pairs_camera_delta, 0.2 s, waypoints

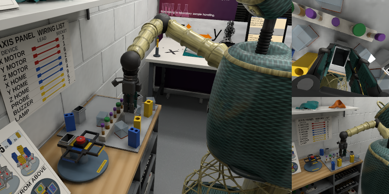R -74 47 1087, -4 88 48, 25 -46 86, 36. Camera 653, 3 -88 -48

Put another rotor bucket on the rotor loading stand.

position x=+0 y=-7 z=-4 grip=-10
